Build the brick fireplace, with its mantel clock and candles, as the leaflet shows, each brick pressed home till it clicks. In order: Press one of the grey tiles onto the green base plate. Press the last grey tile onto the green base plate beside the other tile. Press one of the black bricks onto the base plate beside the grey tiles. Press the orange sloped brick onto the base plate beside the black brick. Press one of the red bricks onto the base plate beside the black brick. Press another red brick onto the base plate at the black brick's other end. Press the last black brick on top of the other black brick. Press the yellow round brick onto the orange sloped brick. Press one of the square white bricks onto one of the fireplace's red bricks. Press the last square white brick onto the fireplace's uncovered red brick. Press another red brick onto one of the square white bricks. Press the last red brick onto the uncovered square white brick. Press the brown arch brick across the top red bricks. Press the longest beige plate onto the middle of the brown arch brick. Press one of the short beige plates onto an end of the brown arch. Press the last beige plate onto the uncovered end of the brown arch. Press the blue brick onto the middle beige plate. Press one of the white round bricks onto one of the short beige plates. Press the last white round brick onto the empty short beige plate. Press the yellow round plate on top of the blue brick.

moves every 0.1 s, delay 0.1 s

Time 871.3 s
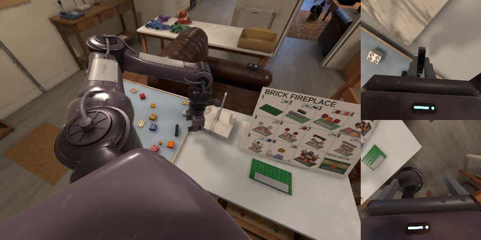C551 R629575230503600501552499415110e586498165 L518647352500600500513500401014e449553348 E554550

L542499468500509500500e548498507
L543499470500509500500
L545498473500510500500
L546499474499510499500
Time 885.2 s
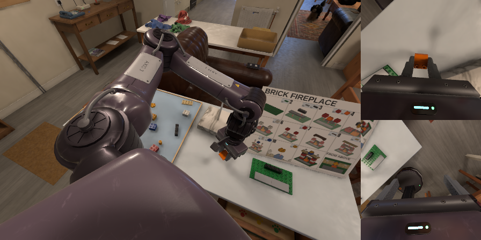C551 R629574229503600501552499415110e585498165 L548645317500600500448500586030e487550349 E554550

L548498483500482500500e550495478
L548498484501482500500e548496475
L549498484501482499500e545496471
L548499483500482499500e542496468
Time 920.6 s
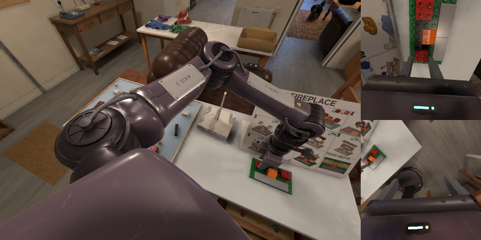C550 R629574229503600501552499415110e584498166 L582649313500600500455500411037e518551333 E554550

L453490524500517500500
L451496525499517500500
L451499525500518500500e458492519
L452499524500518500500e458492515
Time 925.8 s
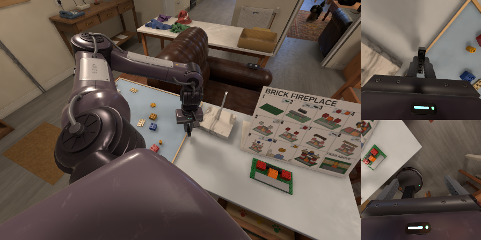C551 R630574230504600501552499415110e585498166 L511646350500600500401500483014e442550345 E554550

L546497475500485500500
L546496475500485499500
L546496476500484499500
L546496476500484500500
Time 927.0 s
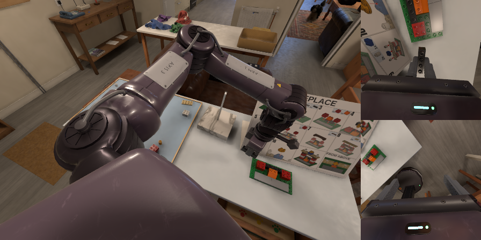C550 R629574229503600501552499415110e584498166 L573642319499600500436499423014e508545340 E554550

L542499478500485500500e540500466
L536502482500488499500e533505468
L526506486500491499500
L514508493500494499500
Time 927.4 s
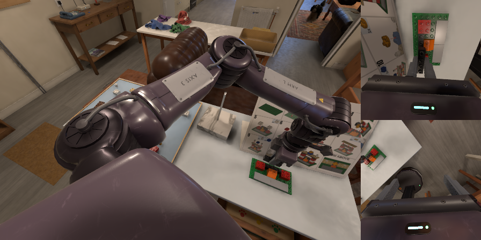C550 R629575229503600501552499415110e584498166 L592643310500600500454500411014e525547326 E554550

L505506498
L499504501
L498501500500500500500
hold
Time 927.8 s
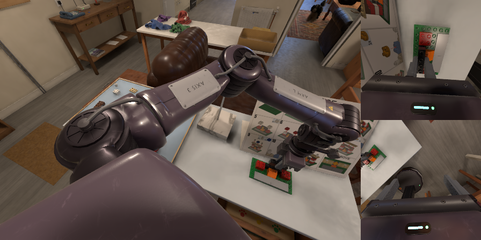C550 R629574230503600501552499415110e584498166 L597646308500600500459500409014e528549322 E554550

hold
hold
L498499501
L497499502
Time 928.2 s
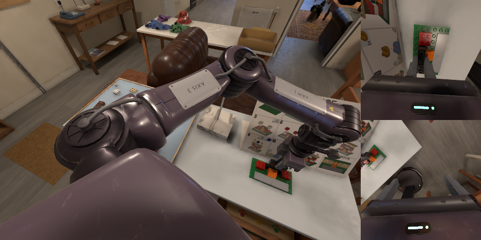C550 R629574229503600501552499415110e584498166 L597646308500600500459500409014e528549322 E554550

L496499502
L497499501
hold
hold
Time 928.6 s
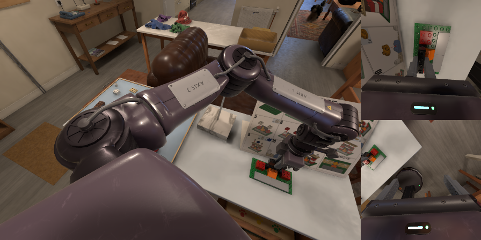C550 R629574229503600501552499415110e584498166 L596646309500600500459500409014e528549323 E554550

L498503500
L498507500
L498508500
L499506500
L498504500
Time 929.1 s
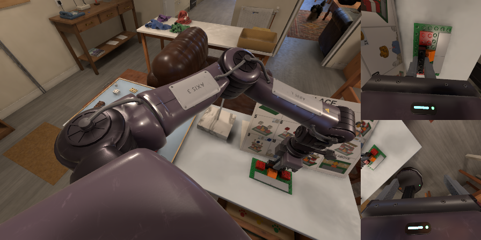C550 R629574229503600501552499415110e584498166 L596648309500600500459500409014e528551322 E554550

L498503500
L498503500
L498503500
L498506500
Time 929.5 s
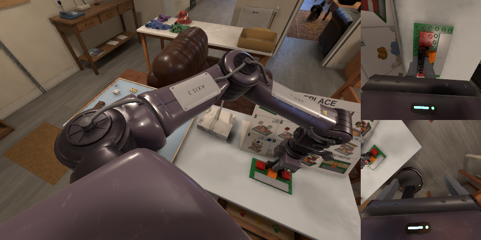C550 R629574229503600501552499415110e584498166 L596650309500600500459500409014e528552322 E554550

L498509500
L498509500
hold
hold
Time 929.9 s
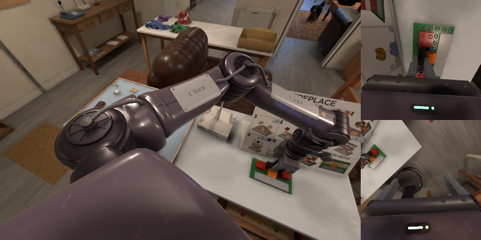C550 R629574230503600501552499415110e585498166 L597652309500600500459500409014e529553322 E554550

L498503500
L498500500500500500510
L498500500500500500508
hold
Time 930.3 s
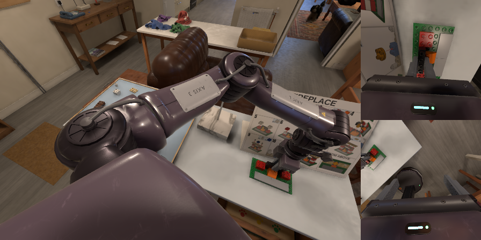C550 R629574230503600501552499415110e585498166 L596651309500600500459500409014e529553322 E554550

hold
hold
L499499500
hold
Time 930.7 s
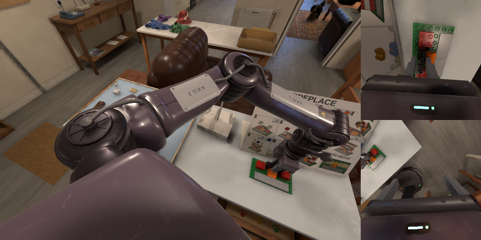C550 R629574229503600501552499415110e584498166 L596652308500600500459500409022e528553322 E554550

hold
hold
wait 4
L496486500500502500500
L491473501500504500508
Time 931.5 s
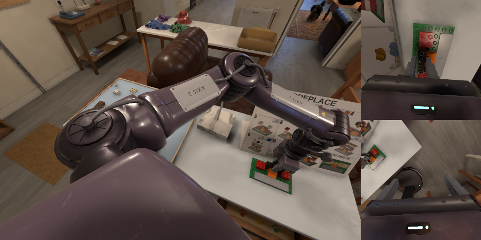C550 R629574229503600501552499415110e584498166 L596651308500600500458500409022e528553322 E554550

L475475506500510500500e482481520
L457485511500516500500e471482529
L448492514500518500500e463484532
L446498514500518500500
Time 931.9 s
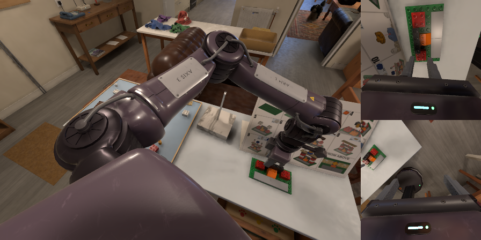C550 R629575230503600501552499415110e584498166 L583642312501600501443501418030e520545331 E554550

L447501513500519501500
L447501512500519501500
L447501512499519501500
L447501513499518501500
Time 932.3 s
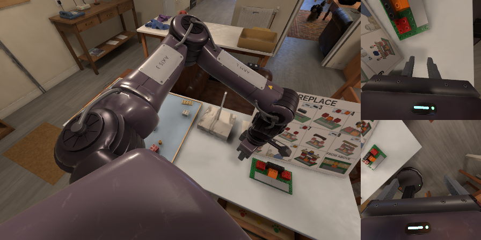C550 R629574229503600501552499415110e584498165 L560642317500600500422501438030e501541343 E554550

L448501513500518500500e456495513
L447501513500518500500
L447501513500519500500e448506508
L448501513500519501500e445513505
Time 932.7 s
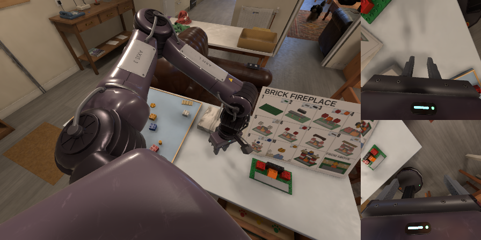C550 R629574229503600501552499415110e585498165 L537643323501600500407501462030e480540349 E554550

L448501513500518501500
L447501513500518500500
L448501512500519500500
L448502511500519500500
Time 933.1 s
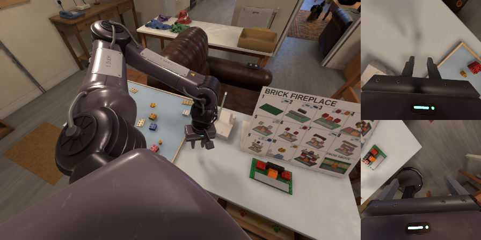C551 R629574229503600501552499415110e585498165 L514644328500600499401500490030e453545348 E554550

L448502511501519500500
L448501512501519500500e441523465
L449502512500518501500e448512462
L449503512500518501500e457499461
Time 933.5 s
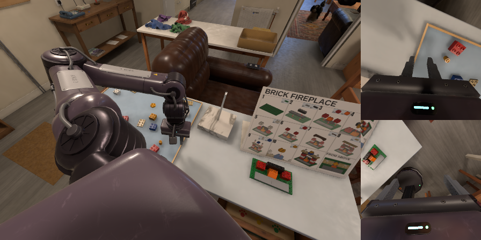C551 R629574230503600501552499415110e586498166 L492645333501600500402501519030e424556335 E554550

L457506510501516501500e471491469
L468508508501512500500e482487478
L482509504500508500500
L492508501500504500500
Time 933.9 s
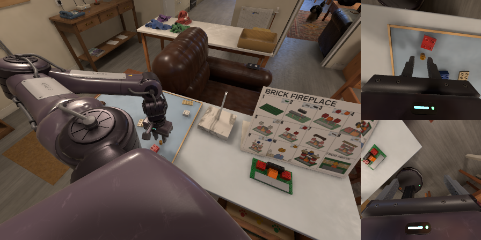C550 R630574230503600501552499415110e586498166 L476648338500600500408500539030e410553320 E554550

hold
hold
hold
hold
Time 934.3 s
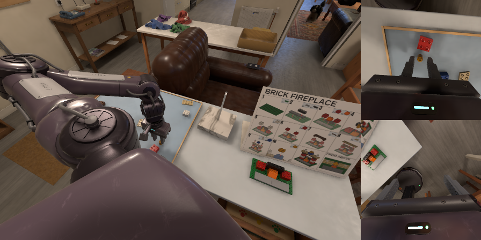C551 R630574230503600501552499415110e586498166 L474649338500600500409500541030e409552319 E554550

hold
hold
L501500498
hold
hold
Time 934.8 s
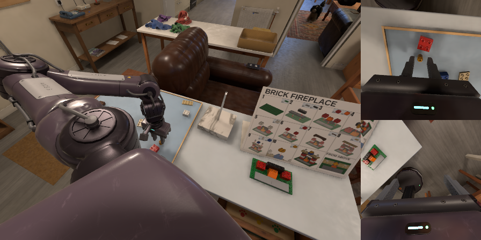C550 R630574230503600501552499415110e586498166 L475649338500600500409500541030e409552319 E554550

L500499499
hold
L500500499
L500504499
L500508499
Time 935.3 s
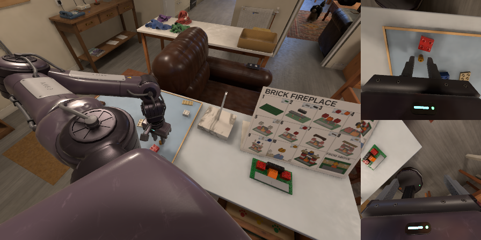C550 R630574230503600501552499415110e586498166 L475650338500600500409500541030e409552319 E554550

L500511499
L500512499
L500509499
L500505499
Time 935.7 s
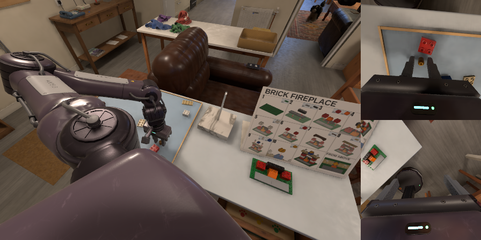C550 R630574230503600501552499415110e586498166 L475655338500600500409500541030e411552322 E554550

L500502499
hold
hold
L499499499500500500470
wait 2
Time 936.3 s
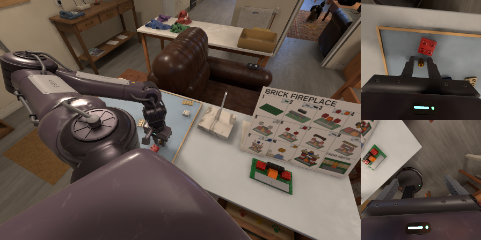C550 R630574230503600501552499415110e586498166 L475656338500600500409500541030e411552322 E554550

L500500499
hold
hold
hold
hold
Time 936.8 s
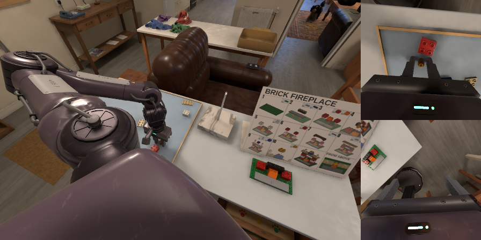C550 R630574230503600501552499415110e586498166 L475656338500600500409500541021e411552322 E554550

hold
hold
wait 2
L505488497
L513477495
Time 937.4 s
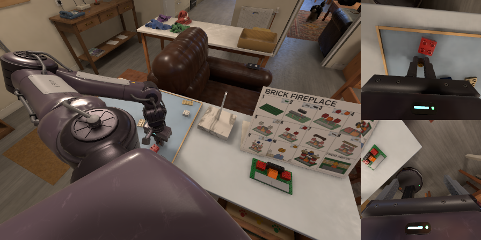C550 R630574230503600501552499415110e586498166 L475656338500600500409500541014e411552322 E554550

L527477491
L540482487
L546488485
L549493485
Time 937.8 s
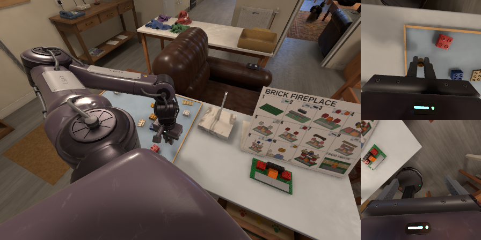C550 R630574230504600501552499415110e586498166 L489647334500600500409500541014e418553330 E554550

L549496485
L549496484
L548496483e560500524
L549496484e562498518
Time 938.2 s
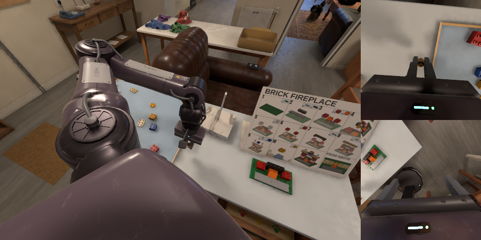C551 R629574230503600501552499415110e585498166 L511645327500600500409500541014e440555344 E554550

L549496484e562494513
Re501501502 L549496484e562487507
L549495485e560485501
L549495485e557487496
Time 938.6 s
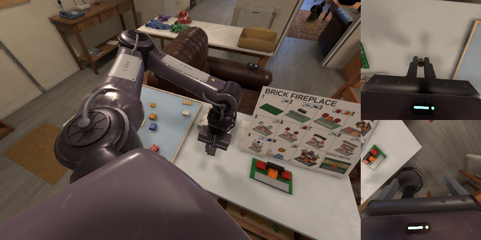C551 R629574230503600501552499415110e585498166 L533643321500600500409500541014e467551351 E554550

L548496485e557487490
L548496485e554490486
L548496485e550495483
L548496484e549490478
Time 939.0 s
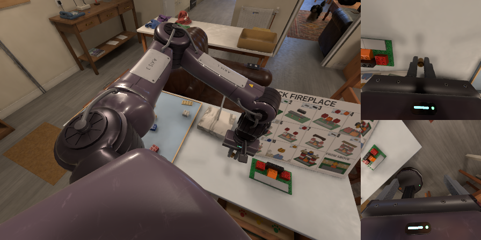C550 R629575229503600501552499415110e585498165 L555642315500600500409500541014e491546347 E554550

L548496485e548491474
L548495486
L547497485
L545499486
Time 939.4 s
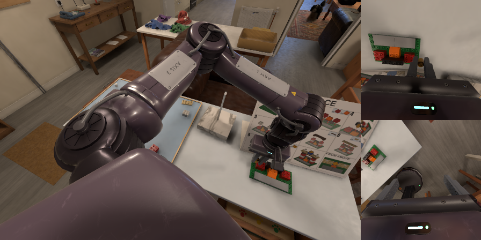C550 R629574229503600501552499415110e585498166 L576641309500600500409500541014e511543337 E554550

L537502489
L527505492
L514507495
L505506499
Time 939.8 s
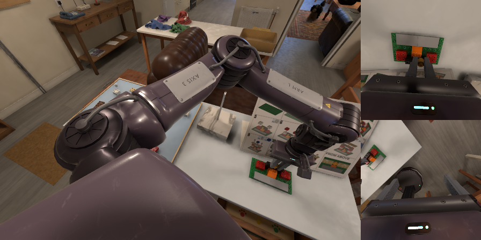C550 R629575229503600501552499415110e584498166 L592642304500600500409500541014e524546326 E554550

L500504501
hold
hold
hold
hold
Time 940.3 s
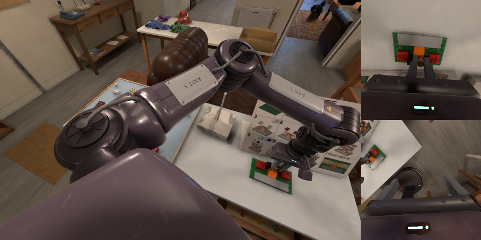C550 R629574229503600501552499415110e584498165 L593644304500600500409500541014e526547324 E554550

hold
L497499501
L496499501
hold
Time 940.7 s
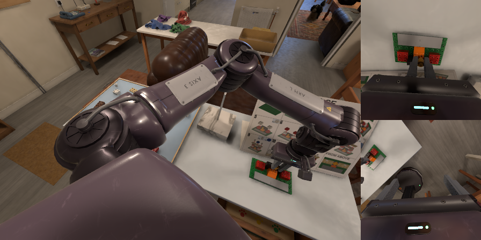C550 R629574229503600501552499415110e584498166 L592644304500600500409500541014e526547325 E554550

hold
hold
L499506500
L499512501
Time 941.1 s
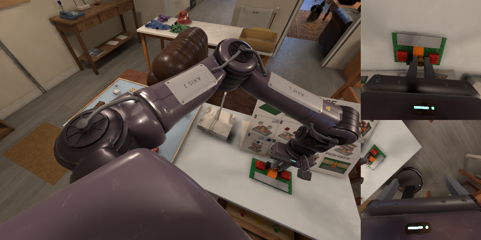C550 R629574229503600501552499415110e584498166 L592644304500600500409500541014e526547325 E554550

L499512502
L499508502
L499506500
L499505500
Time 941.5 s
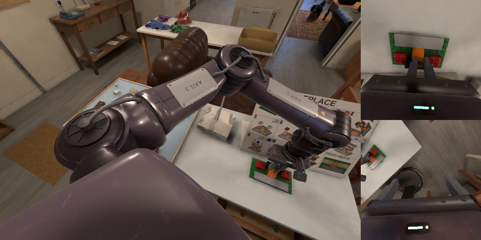C550 R629574229503600501552499415110e584498165 L592649305500600500409500541014e526550324 E554550

L498503500
L498503500
L498505500
L498506500
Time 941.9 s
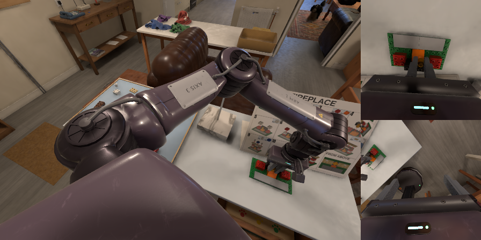C550 R629574229503600501552499415110e584498166 L592651305500600500409500541014e527551324 E554550

hold
hold
L498501500
L498500500500500500510
L498500500500500500508
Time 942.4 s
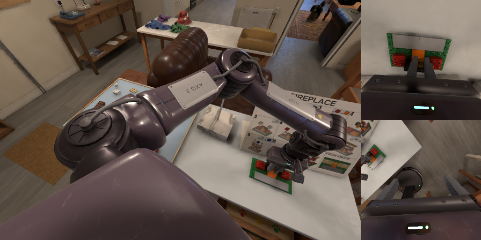C550 R629574230503600501552499415110e585498166 L593652305500600500409500541014e527552324 E554550

hold
hold
hold
hold
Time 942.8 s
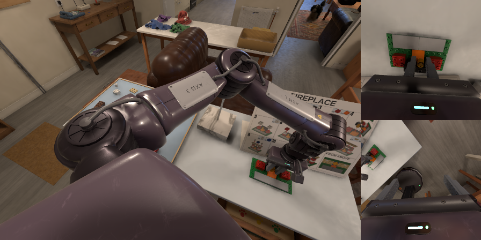C550 R629574229503600501552499415110e584498166 L592652305500600500409500541022e527552324 E554550

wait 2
L497485501500499500500
L492473504500496500524
L477475511500490500500e481486520
L461485520500484500500e469488529
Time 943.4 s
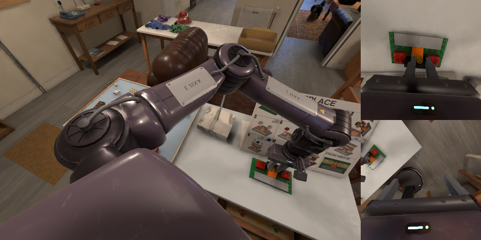C550 R629575229503600501552499415110e584498166 L591646306500600500408500538022e525549326 E554550

L454492525500482500500e462495532
L452498526500482500500e459500530
L452500525500481500500
L452501524500481501500
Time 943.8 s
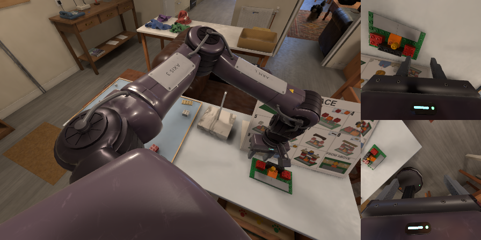C550 R629574230503600501552499415110e585498165 L573642315501600500401501513046e508545339 E554550

L453501524499482501500
L453501525499482500500
L452501525500481500500
L452501525500481501500
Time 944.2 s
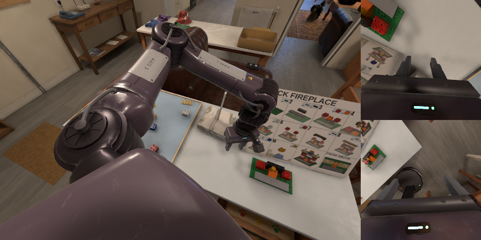C550 R629574229503600501552499415110e584498165 L552642326501600500401501485046e487546349 E554550

L454501526500482501500e454502504
L456501528500482500500e454501500
L459501532500481500500e454502498
L461501536500481500500
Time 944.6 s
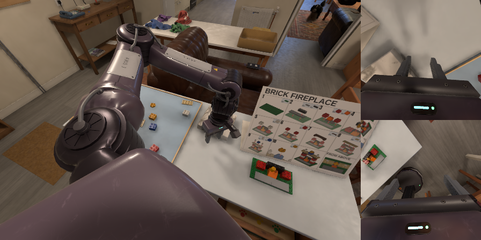C551 R629574229503600501552499415110e585498165 L532643338500600500410500457046e464547350 E554550

L466501540500482501500
L471502543500481501500
L478501546501481500500
L481501548501482500500
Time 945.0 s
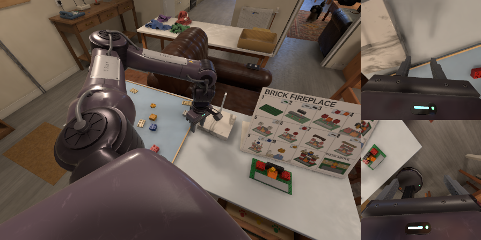C551 R629575229503600501552499415110e586498165 L518645355500600499426500433046e449551348 E554550

L482501548500482500500
L483502547500482500500
L487505540501484500500
L490508530501488500500
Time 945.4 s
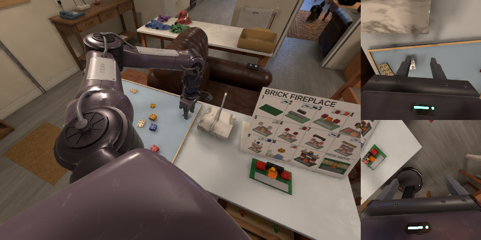C551 R629575229503600501552499415110e586498165 L509646377500600499448499415046e446552347 E554550

L494508517501492500500
L497507506501496500500
hold
hold
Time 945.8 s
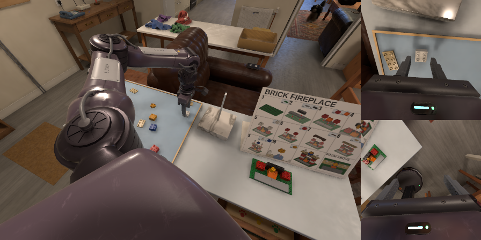C551 R629575229503600501552499415110e585498165 L506650386500600500459500409046e449553347 E554550

hold
L500499499
L500500499
Re501501503 L500504498e507498502
